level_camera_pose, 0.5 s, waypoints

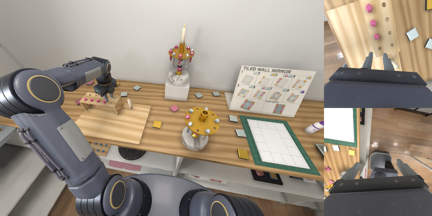R 499 312 -1, 0 100 0, 7 0 -100, 110. L -316 491 509, -19 98 11, 50 0 87, 29. Base. Head 8 49. Camera 1504, 0 75 66, 100 0 0
R625578250500600500507500400110 L421623377481598511550500587029 B500500500 E500500

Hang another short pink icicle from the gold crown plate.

L405626383476597510540500592029
